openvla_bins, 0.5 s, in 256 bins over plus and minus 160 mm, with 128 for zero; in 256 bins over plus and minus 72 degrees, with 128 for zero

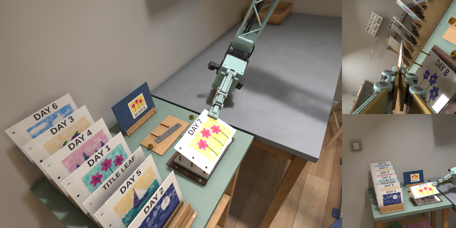R 138 -1 688, -40 72 -56, -17 54 82, 1. Base. Camera 574, -7 -75 -66

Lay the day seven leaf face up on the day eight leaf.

128 133 159 111 148 109 0 128 128 128
